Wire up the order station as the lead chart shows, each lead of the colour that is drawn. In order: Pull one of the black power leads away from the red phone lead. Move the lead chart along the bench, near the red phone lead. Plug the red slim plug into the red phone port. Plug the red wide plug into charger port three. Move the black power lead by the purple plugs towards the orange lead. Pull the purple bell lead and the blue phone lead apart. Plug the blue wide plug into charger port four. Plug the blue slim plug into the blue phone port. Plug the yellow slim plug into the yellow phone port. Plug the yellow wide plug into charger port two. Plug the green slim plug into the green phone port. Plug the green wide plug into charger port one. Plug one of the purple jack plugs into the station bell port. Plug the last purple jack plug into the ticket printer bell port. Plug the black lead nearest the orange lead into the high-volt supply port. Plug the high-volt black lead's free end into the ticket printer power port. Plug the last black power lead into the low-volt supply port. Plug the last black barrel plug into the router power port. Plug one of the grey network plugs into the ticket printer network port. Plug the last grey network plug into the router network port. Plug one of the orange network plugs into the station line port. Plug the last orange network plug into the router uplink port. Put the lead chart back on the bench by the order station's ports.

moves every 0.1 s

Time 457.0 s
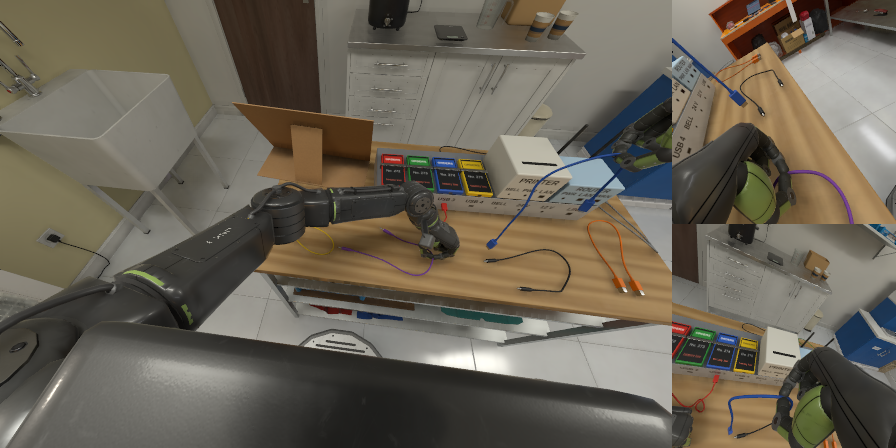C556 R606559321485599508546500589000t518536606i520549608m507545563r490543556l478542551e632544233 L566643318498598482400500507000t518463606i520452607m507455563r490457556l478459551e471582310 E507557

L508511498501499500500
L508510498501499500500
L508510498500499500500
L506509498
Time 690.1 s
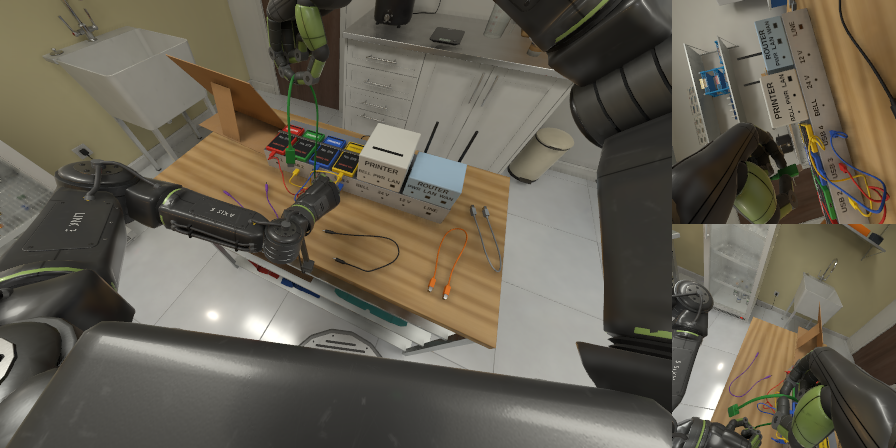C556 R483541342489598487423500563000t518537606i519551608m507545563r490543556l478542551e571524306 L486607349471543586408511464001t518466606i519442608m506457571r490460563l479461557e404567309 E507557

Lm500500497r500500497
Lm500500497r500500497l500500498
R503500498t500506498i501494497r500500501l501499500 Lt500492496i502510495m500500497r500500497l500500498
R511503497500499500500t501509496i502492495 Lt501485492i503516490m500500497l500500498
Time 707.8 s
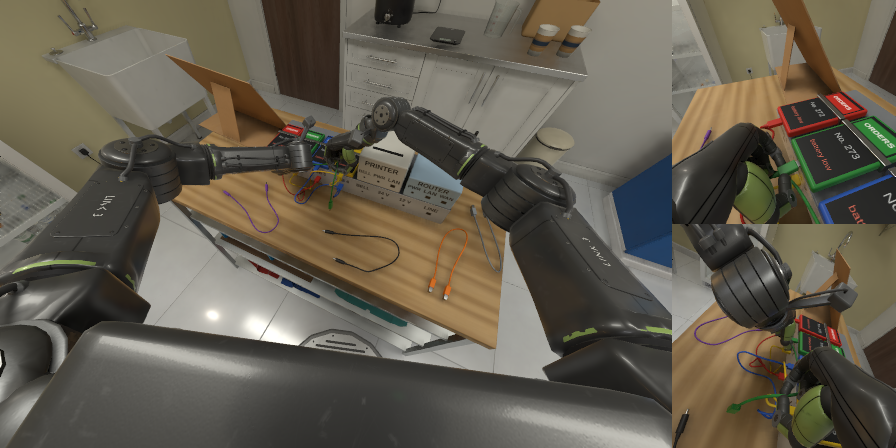C556 R499614371490599486419500559000t518538606i519551608m507546562r490544555l478542550e571566307 L462629396521585548592500460001t518465605i518442608m507456571r490460563l479461556e420563317 E507557

Li505521487m500500497l500500498
Lm500500497r500500497l500500498
Lt503481488i505521486m500500497l500500498
L501498499500501501500i505522485m500500497r500499497l500499498
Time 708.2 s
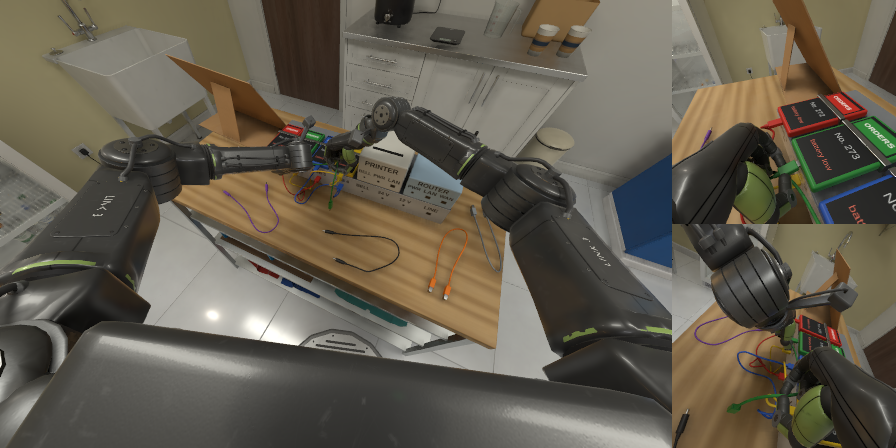C556 R499614371490599486419500559000t518538606i519551608m507546562r490544555l478542550e571566307 L462629396521585548592500460001t518465606i518442609m507456567r490460559l479460554e420563317 E507557

L501497501499500502500
L502496501498499503500t503480488m500500497l500499498
L504495502498499503500t503480487r500499499
L505496503499499502500
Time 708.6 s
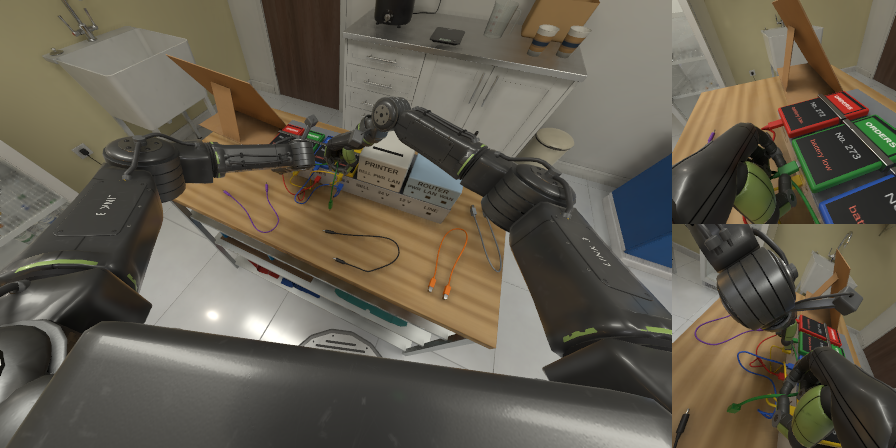C556 R499614371490599486419500559000t518538606i519551608m507546562r490544555l478542550e571566307 L462629396518587546592502461001t517465606i518442609m507456564r490459557l478459552e422562318 E507557

L505497503500499501500
L505497504500499500500m500499499r499499499l500499499
L505497505500499499500
L505496506500499499500
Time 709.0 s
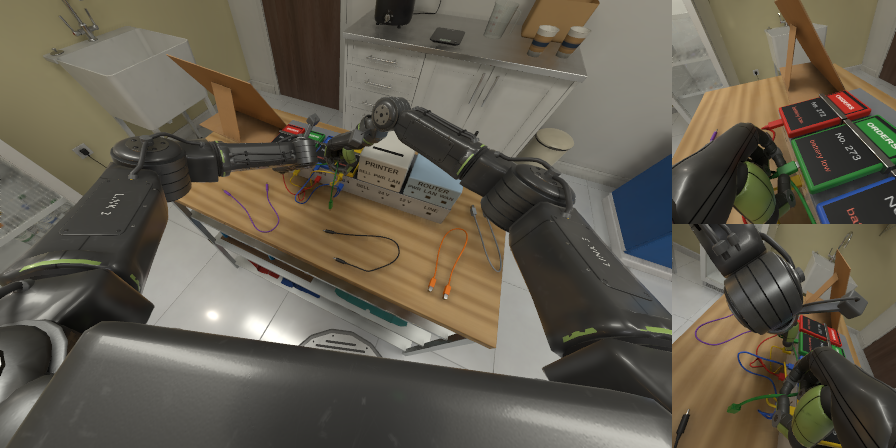C556 R499614372490599486419500559000t518538606i519551608m507546562r490544555l478542550e571566307 L463629397516587546593502463001t516464606i518442609m507455562r490458556l478458551e424563319 E507557

L505495506500499499500
L505494506
L507494505
L507496503
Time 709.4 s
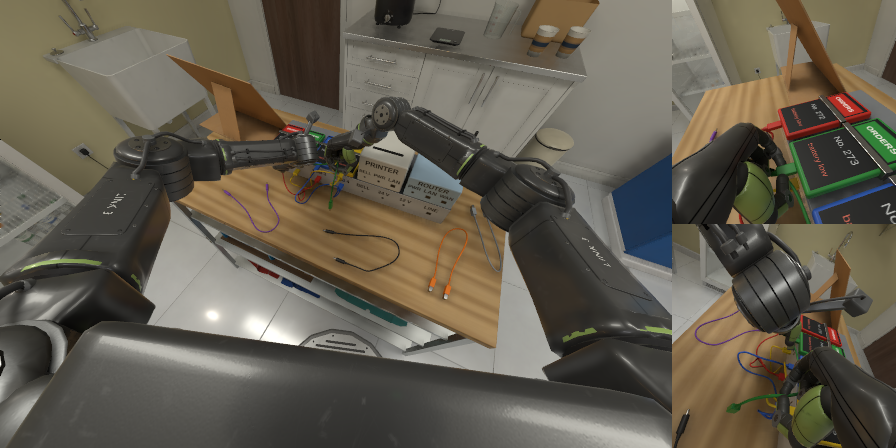C556 R499614372490599486419500559000t518538606i519551608m507546562r490544555l478542550e571566307 L463629398516588545594501465000t515464605i518442609m507455562r490458556l478458551e425563319 E507557

hold
L505497502
hold
hold
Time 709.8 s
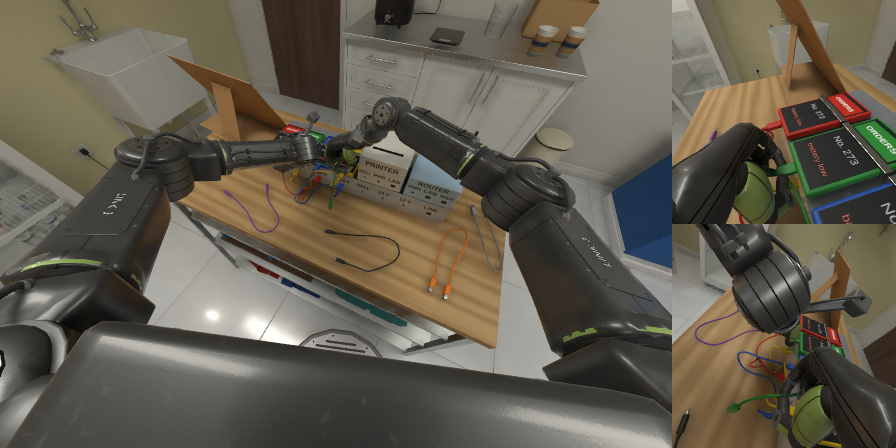C556 R499614372490599486419500559000t518538606i519551608m507546562r490544555l478542550e571566307 L463629398516588546594501465000t515464605i518442609m507455562r490458556l478458551e425563319 E507557

hold
L504497500
L503497499
L502498498
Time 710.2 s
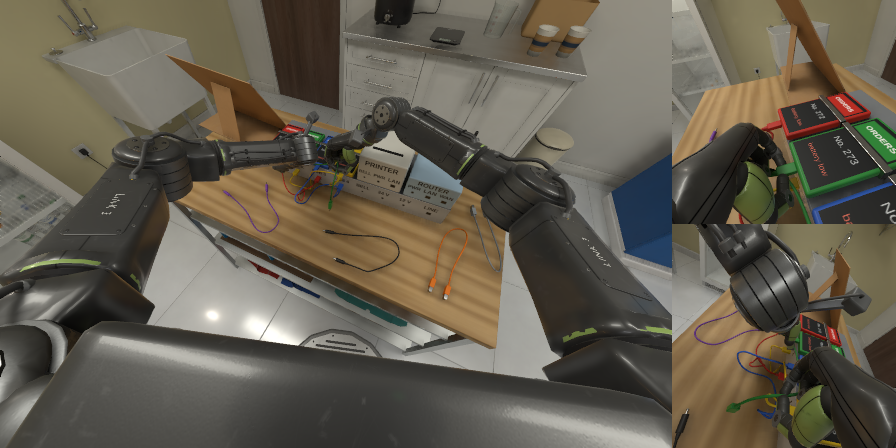C556 R499614371490599486419500559000t518538606i519551608m507546562r490544555l478542550e571566307 L462629397517587546594501465000t515464605i518442609m507455562r490458556l478458551e424563318 E507557

L501498497
L501498497
L501498497
L501498498
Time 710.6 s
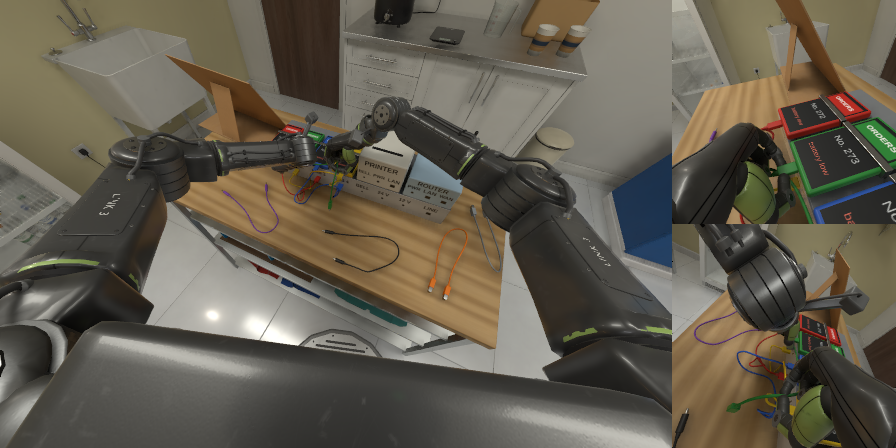C556 R499614371490599486419500559000t518538606i519551608m507546562r490544555l478542550e571566306 L462629397517587546593501464000t517464606i518442609m507455562r490458556l478458551e423563318 E507557

L501498499r500499500
Lt503486493i504515490m500501503r500500501l500501501
Lt502497498i501503496m500502507r500501503l501502505
L501498499t501507501i499493499m499500508r500502508l500501506
Lt501508501i499492499m499499507r500501505l501502507
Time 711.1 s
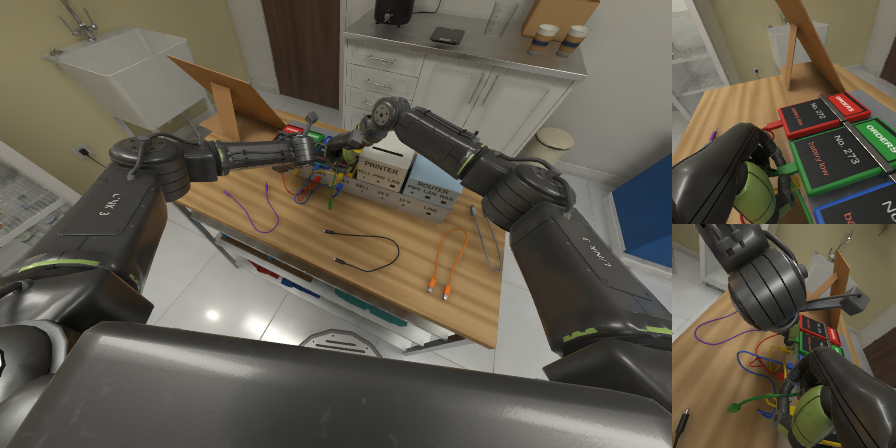C556 R499614371490599486419500559000t518538606i519551608m507546562r490544555l478542550e571566307 L462629397517587546593501464002t517466605i518440608m506457569r490459560l478460555e423563318 E507557

Lt501508502i499492500m500500502
Lt500503500i499497500m500500502r500500502
Lt500501500m500500502
L500497498i500501500m500500503r500500502l500500501
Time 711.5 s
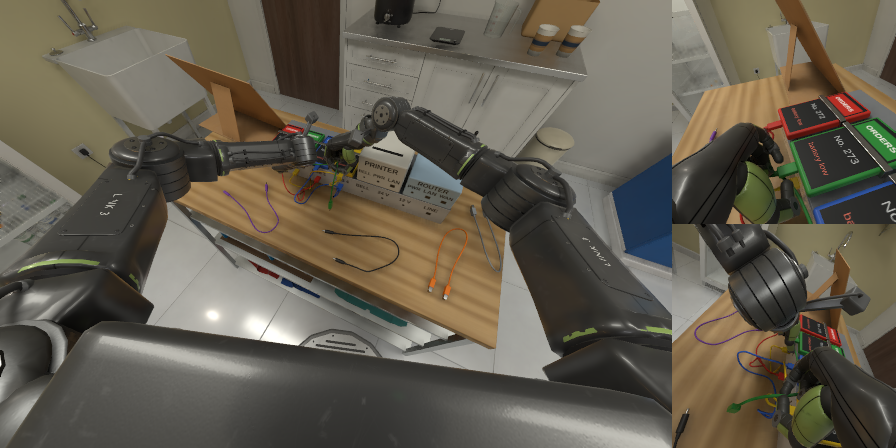C556 R499614371490599486419500559000t518538606i519551608m507546562r490544555l478542550e571566307 L462629397517587546593501464012t517472606i517434608m506456573r490460564l479461559e423563318 E507557

L499491495r500500502
L497485491
L495482487
L494483484
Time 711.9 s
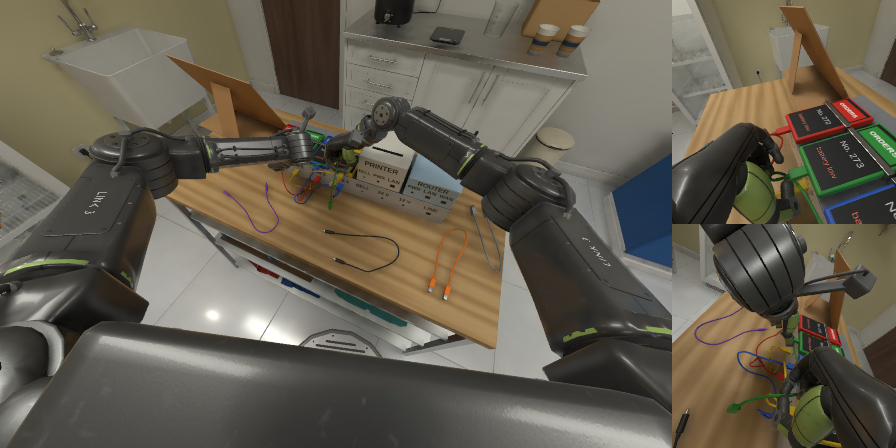C556 R499614371490599486419500559000t518538606i519551608m507546562r490544555l478542550e571566307 L460623393517587546593501464012t518472606i517434608m506456574r490460566l478461560e419560317 E507557

L495486485e488490497
L496489488
L498494493
hold
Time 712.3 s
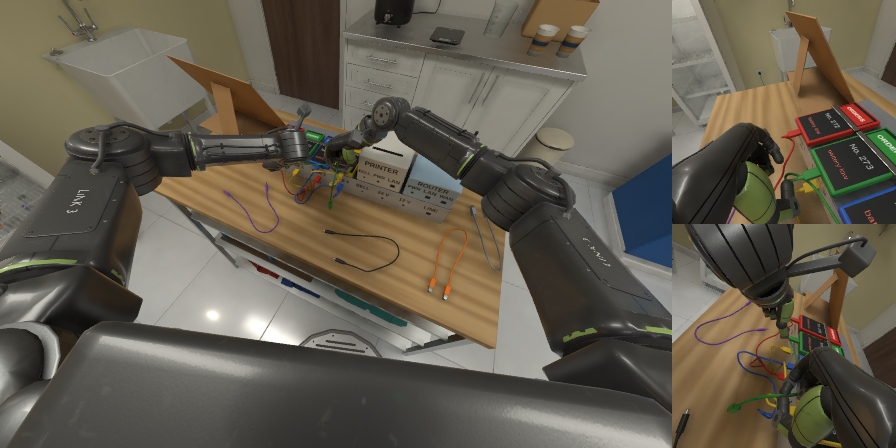C556 R499614371490599486419500559000t518538606i519551608m507546562r490544555l478542550e571566307 L459619389517587546593501464012t518472606i517434608m506456574r490460566l478461560e414557316 E507557

hold
L496489492
L491478485
L486471479
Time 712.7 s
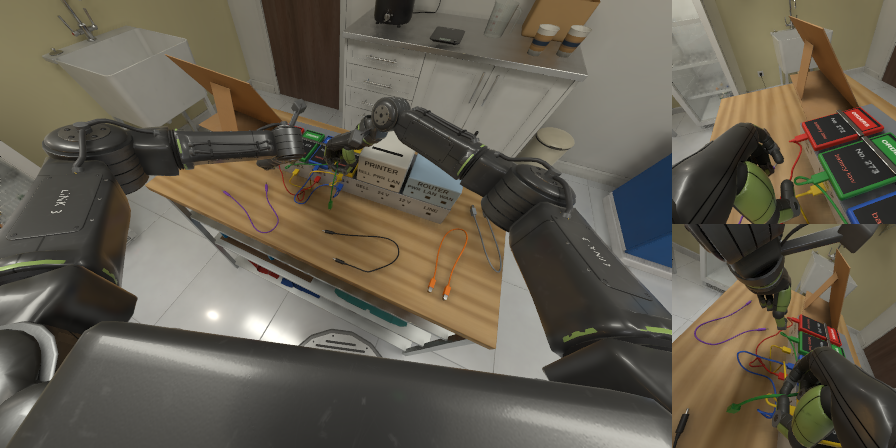C556 R499614371490598486419500559000t518538606i519551608m507546562r490544555l478542550e571566306 L456614385517587546593501464012t518472606i517434608m506456574r490460566l478461560e410555314 E507557

L485470474499502502500t500503500i500497500
L487476467497507506500e477484488
L491485461496513509500e478485487
L496494457494517513500e481490488
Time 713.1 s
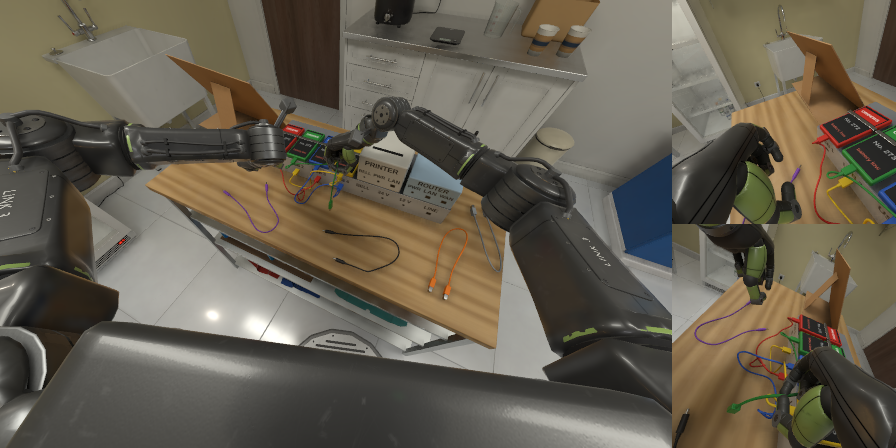C556 R499614371490599486419500559000t518538606i519551608m507546562r490544555l478542550e571566307 L451605370514591540587508452016t518475606i517431608m506456574r490460566l478461560e400548309 E507557

R501498499500501500500 L499501455493520516500e487495491
R497494498500503500500e498500500 L500504459493521516500e490494493
R493490498500504500500e498495501 L501504463493521516500
R490487498500505500500e498489502 L501503468493521517500
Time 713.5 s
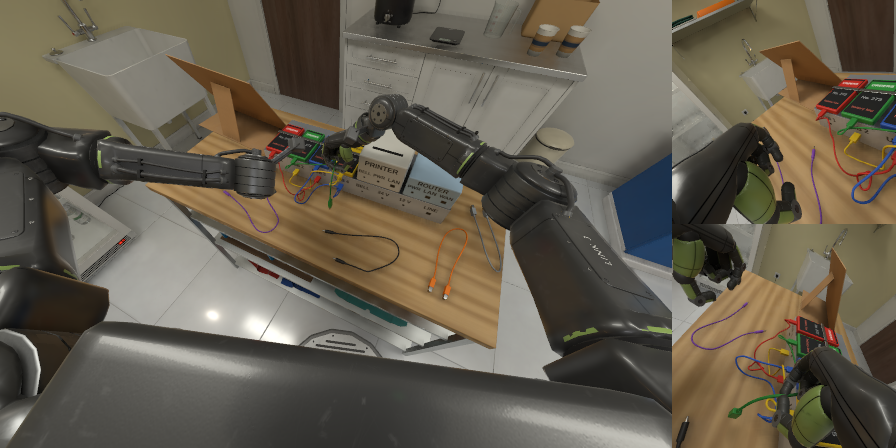C556 R497612371490598486422500562000t518538606i519551608m507546562r490544555l478542550e571565307 L450607353501596528564521426016t518475606i517431608m506456574r490460566l478461560e394546305 E507557

R489484498500507500500e496490503 L501502473493521517500
R487483497500508500500e496491502 L502502479494521517500
R486483496500509500500e495489503 L503502483494521517500
R485485496500509500500 L505503486494521517500
